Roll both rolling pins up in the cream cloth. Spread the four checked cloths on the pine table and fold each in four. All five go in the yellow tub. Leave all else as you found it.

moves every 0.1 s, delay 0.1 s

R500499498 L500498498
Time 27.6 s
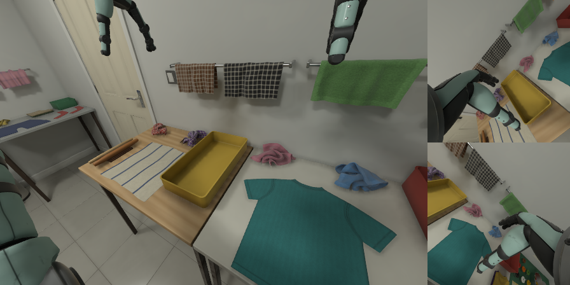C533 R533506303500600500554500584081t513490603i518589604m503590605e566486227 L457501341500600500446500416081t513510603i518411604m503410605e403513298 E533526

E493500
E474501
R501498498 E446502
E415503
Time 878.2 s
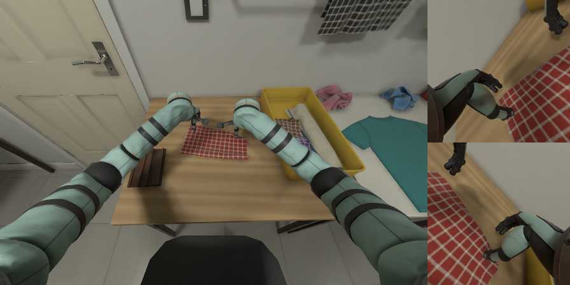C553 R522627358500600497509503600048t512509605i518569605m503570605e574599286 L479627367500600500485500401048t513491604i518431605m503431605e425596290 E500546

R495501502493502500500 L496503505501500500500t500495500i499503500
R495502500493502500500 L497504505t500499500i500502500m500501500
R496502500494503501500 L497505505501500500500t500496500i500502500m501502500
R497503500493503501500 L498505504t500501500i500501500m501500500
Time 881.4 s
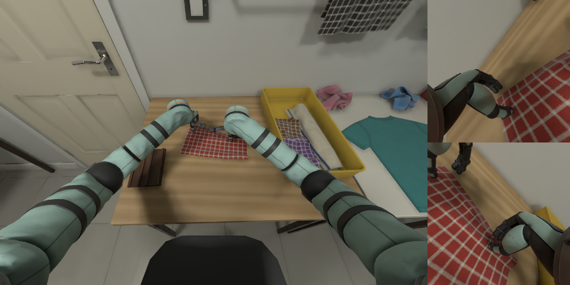C553 R517634354499600492518508598014t513526604i518553605m504554605e569601285 L477636373500600503485503401043t513488604i518433606m503433605e426597290 E500546

R500499500501500500500t500503500i500496500m500496500
R500499501t499501501i500498501m500496500
Ri500496500m500495500
R501498500t500503500i500495500
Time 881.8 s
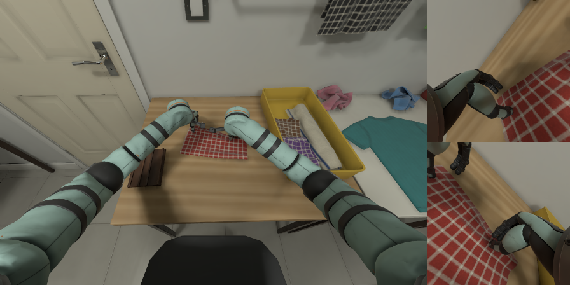C553 R517634355499600494518507598007t513530604i518548605m504550605e569601285 L477636373500600503485503401043t513488604i518433606m503433605e426597290 E500546

Rt500504500i500495500m500496500
Rt500504500i500495500m500495500
Rt500504500i500495499m500495500
Rt500504500i500495498m500495500
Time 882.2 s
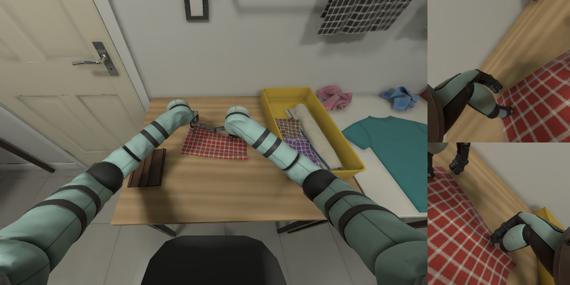C553 R517634355499600494518507598000t513533604i518543606m504545605e569601285 L477636373500600503485503401043t513488604i518433606m503433605e426597290 E500546

Rt500505500m500494500
Rt500506500
Rt500508499m500497499
Rt502518493i498491497m501494496
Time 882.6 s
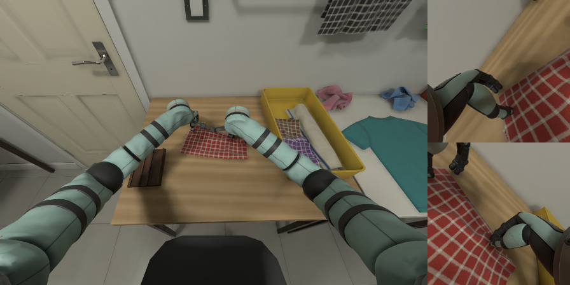C553 R517634355499600494518507598000t512534606i518541605m503540606e569601286 L477636373500600503485503401043t513488604i518433606m503433605e426597290 E500546

Rt504532485i497482491m501489493
Rt505538479i496476487m502486492 L500499499
Rt506534480i497475486m501488493 L500500499
L500501499
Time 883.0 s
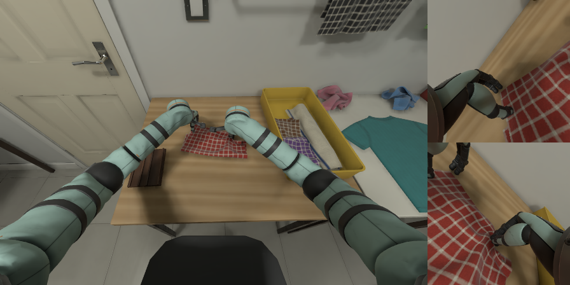C553 R517634355499600494518507598000t511541604i518541605m504538605e569601286 L477636373500600503485503401043t513488604i518433606m503433605e426597290 E500546

Rt506531481 L500502499
Lt500497500i500503500m500502500
Ri496478487 L499501498t501495500
Lt501498500i500502500
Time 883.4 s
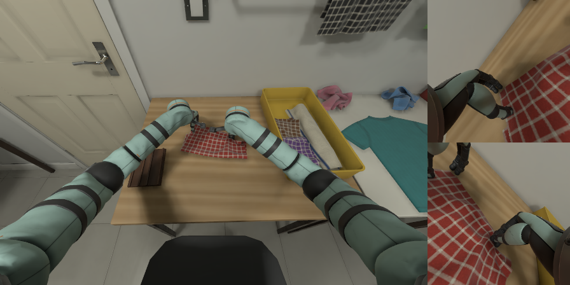C553 R517634356499600494518507598000t511543603i518540605m503536604e569601286 L477636373500600503485503401043t512488604i518433606m503433605e427597291 E500546

L499501498t501495500i500503500m500501500
L499501497t501486498i500509498m500504499
L500501497t500496500i500504500m500505500
L500501497t500496500i500504500
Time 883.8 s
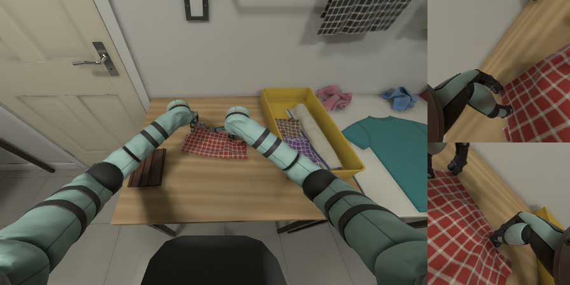C553 R517634356499600494518507598000t512544603i518539605m504535604e569601286 L476636372500600503485503401035t513484604i518438605m503436605e426597290 E500546

Rm501495497 L499501497t500500501m500504501
L499501497t501491498i500507498m500503499
L499501497t502478493i499515495m500507497
L499501497t504469487i499521492m501511496
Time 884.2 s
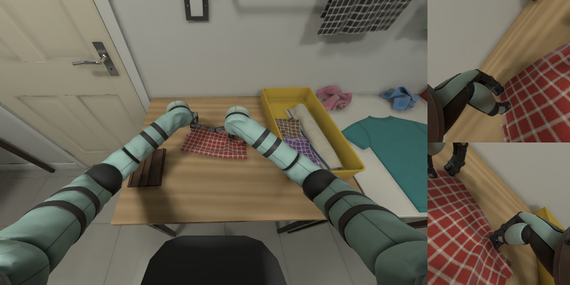C553 R517634355499600494518507598000t511546602i518539604m504532602e569601286 L476636371500600503485503401023t513478604i518443605m503441605e425598289 E500546

L500500497
Rt507527483 L500500497t502483492i500513496m500507499
L500501497t502483491i500514495m500505499
L500502497t502483491i499515494
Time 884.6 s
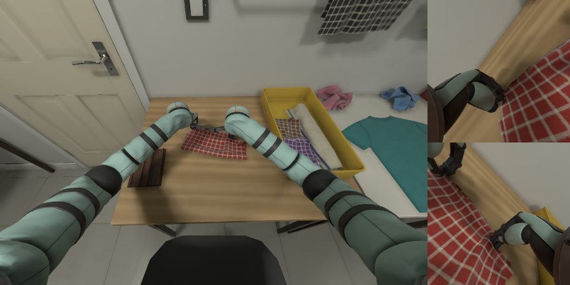C553 R517634355499600494518507598000t511547602i518538604m504532602e569601285 L476637370500600503485503401000t514462600i518452602m504451602e425598288 E500546

R500499499 L500502497t502482491i498516494m500505499
L499502497
L498502497t504481490i500518492m500506498
L498503497t506479489i503519492m500506498
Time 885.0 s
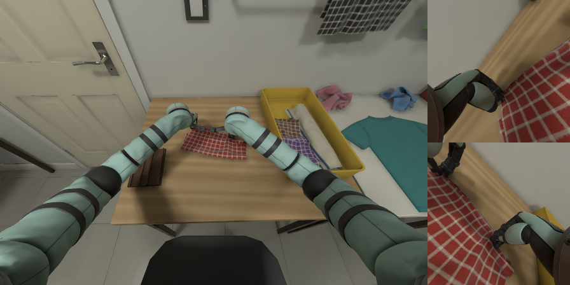C553 R517634356499600494518506598000t511548602i518538604m504532602e569601286 L476637370500600504485504401000t511462600i514452604m504453603e424599288 E500546

L499503497
Rt507525484 L500502497i499519491m500507497
Lt505478488i500520491
Lm501507497
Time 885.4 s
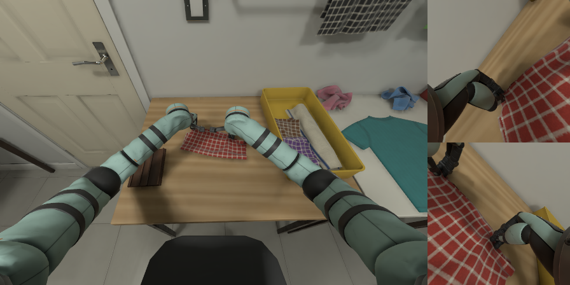C553 R517634356499600494518507598000t511548602i518538604m504532602e569601286 L476637369500600504485504401000t512461601i516452604m503453603e424599288 E500546

L500503498i498520490
Lt504477487m501508496
Li498520490
L500503498
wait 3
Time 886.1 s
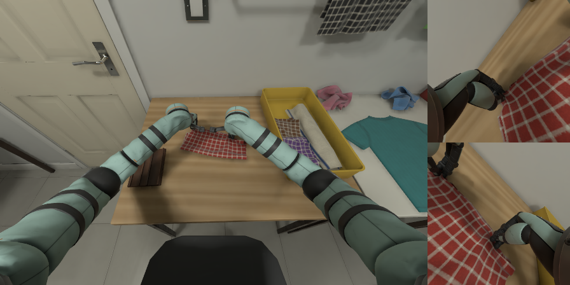C553 R517634356499600494518506598000t511548602i518538604m504532602e569601286 L476637369500600504485504401000t512461601i517453605m504454603e424599288 E500546

hold
R500498500 L499502499
R500497500 L499501499
R500496499 L500500499
R499496499 L500499499
R500495499 L499497499i499521489
R500494499 L499495499
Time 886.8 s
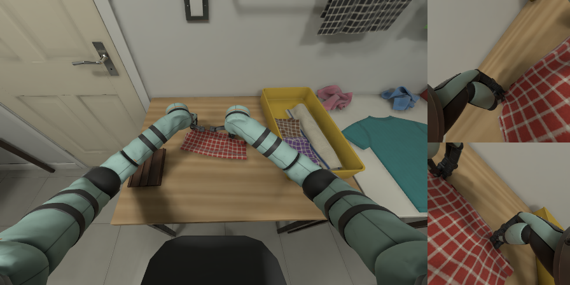C553 R517633355499600494518507598000t511548602i518538604m504532602e569601286 L476637369500600503485503401000t512461601i517453605m504454603e424599288 E500546

R500493499 L500493498
R500491498 L501491498
R500489498 L501489499
R500489499t502489503i500504501m499510503 L500488499
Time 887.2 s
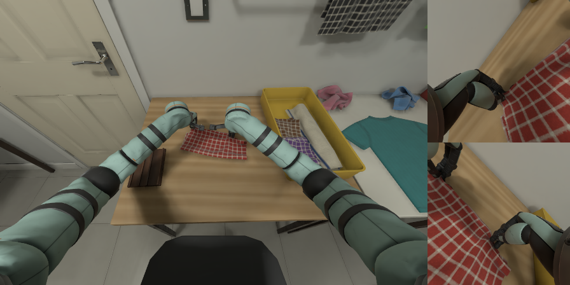C553 R517630355499600494518507598000t511548602i518538604m504532602e569600286 L476634369500600503485503401000t512461601i518453605m504454603e424599288 E500546

R500488499t501489504 L500488499
R500487499i501504500 L500488499
R500491499t500492503i501501499 L500491499
Rt500490503i501501500m498508504
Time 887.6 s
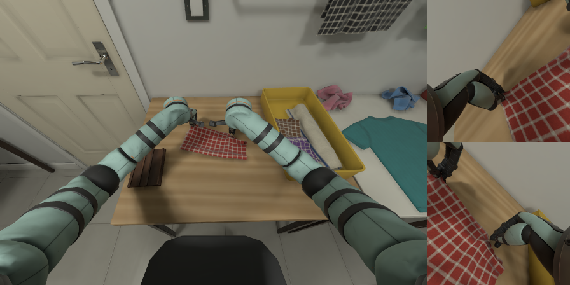C553 R517626355499600494518507598000t511546602i518541605m504534601e568599287 L476630369500600503485503401000t512461601i518453605m504454603e424598289 E500546

Rt499490503
Ri501501501
hold
Rt498490503
hold
Rt498490502i501502501
Rt497490502
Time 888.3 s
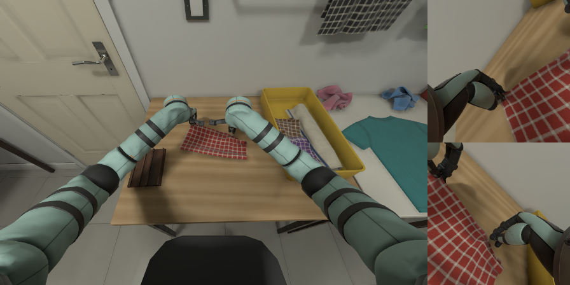C553 R517625355499600494518507598000t512546602i520541604m504535601e568599287 L476629369500600503485503401000t512461601i518453605m504454603e424597289 E500546

hold
Rt497493502i501500500m499506503
Rt497493502i501500500
hold
hold
Rt497494502
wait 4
Rt496494501
hold
hold
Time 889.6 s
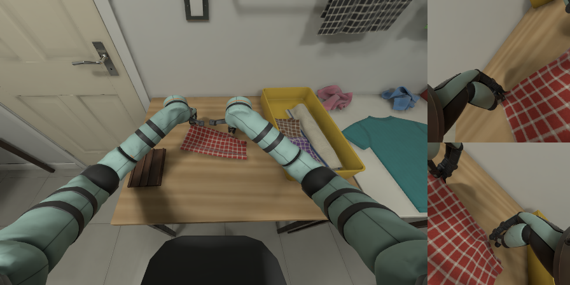C553 R517625355499600494518507598000t512545601i521540604m504535601e568599287 L476629369500600503485503401000t512461601i518453605m504454603e424598289 E500546

R501498499i501500501 L500496498
R501497500499500500500t496493502i501501501m498506504 L501493497499500500500
R501496500498500500500t496487503i501507502m498511504 L501489496
R501496501498500500500t495487503i501505501m498509504 L501487495499501500500
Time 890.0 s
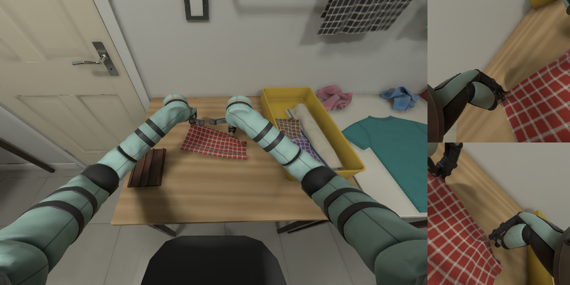C553 R517625355499600492518508598000t512545601i522541605m504535601e568599287 L476627368500600502485502401000t512461601i518453605m504454603e424597289 E500546

R501496501t495482503i501511501m499511503 L501487495498501500500
R501496501498500501500t496487503i501505500m499509503 L502487495498501501500
R501496501t497487502i500507500m500510502 L502487494498501501500
R502497502498500500500t500495501i498503500m500506501 L502488494498501500500
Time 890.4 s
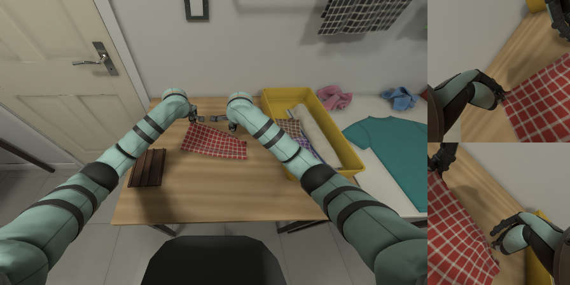C553 R518624356498599489518511598005t509530604i523549606m502546604e568598288 L477622366499600500483500401000t512461601i518453605m504454603e424596290 E500546

R502498502498499500500t501492500i498507500m501509500 L502488494499502500500
R502498502498499500500t502498500i498502500m501503500 L502488493499502500500
R502497502498499501500t502494500i499506500m501507500 L502488493498501500500
R501498502498499501500t502498500i499502499m500502500 L502488493498501501500
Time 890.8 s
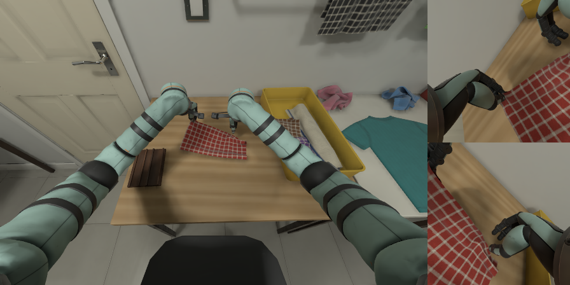C553 R519623357498599486517514598018t510524604i521554606m503554605e567597289 L478618363499600498481498402000t512461601i518453605m504454603e424595291 E500546

R500499503498499500500t501493500i499507499m500507500 L503488493498502501500
R500499503498499500500t501498500i498502500m500502500 L503488493
R500500502497499500500t501493500i498507500m500507500 L502489492499502500500
R500501502t501497500i499503500m500503500 L502489492498502500500
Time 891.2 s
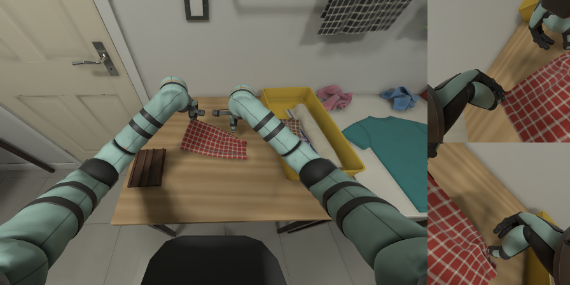C553 R519624359498598482515518597027t511519604i519559605m503559605e566595291 L479613361498600495479495402000t512460601i518453605m504454603e424594292 E500546

R500500501498500501500t501492500i500508500m500508500 L502491493
R500500501t501492500i499508500m500508500 L502493495499501500500
R500499500
hold
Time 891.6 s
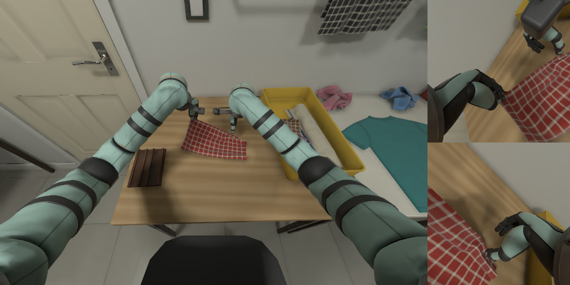C553 R519625360497598480515521597044t512511604i518568605m503568605e565594292 L479610358498600493477493403000t512460601i518453605m504454603e424593292 E500546

Ri500501500
hold
hold
R502498496501500500500
R503498493503501499500t500499500i500501500m500501500
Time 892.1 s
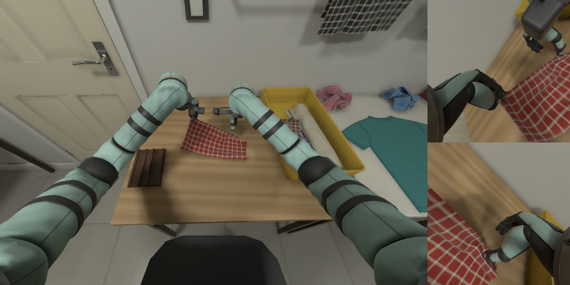C553 R519625360497598480515520597048t513509604i518570605m503570605e565594292 L479610358498600493477493403000t512460601i518453605m504454603e424593292 E500546

R504498491504503499500 L501498498
R505498490504504499500t500498500i500502500m500502500
R504498489504504499500
R504499489504504499500t500498500i500502500
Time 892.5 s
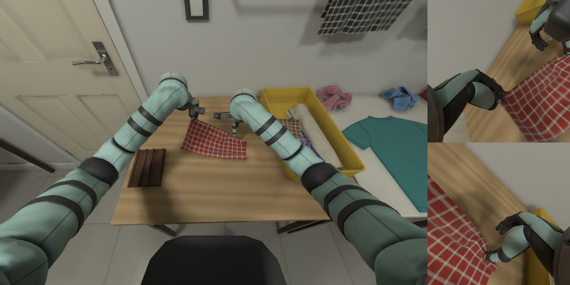C553 R521624356497599486520514597051t513508604i518571605m503571605e568597289 L480610358498600493477493403000t512460601i518453605m504454603e424593292 E500546

R504499490505504499500e507505494
R503501490504504499500m500501500
R502503490503504499500
R502506491503503499500
